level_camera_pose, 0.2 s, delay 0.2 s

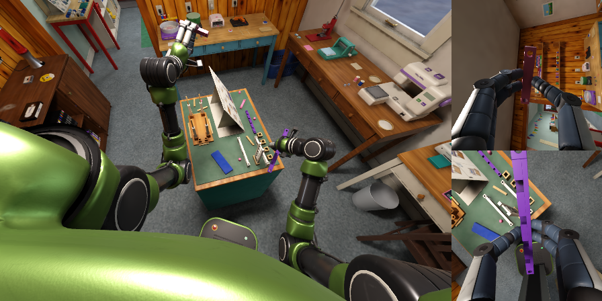R 243 631 356, 7 93 37, 92 8 -39, 11, tips 0 -15 145, 12 13 147, -12 13 147. L -114 273 629, 35 -31 88, -11 92 37, 12, tips 0 15 145, 12 -13 146, -12 -13 146. Base. Camera 934, 0 87 49, 100 0 0
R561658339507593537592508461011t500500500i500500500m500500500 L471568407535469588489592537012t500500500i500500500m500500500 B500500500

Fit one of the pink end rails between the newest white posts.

R561658339507593537592509461000t500510497i500494498m500492497 L470582407537495593452585523000t500492497i500505498m500506498
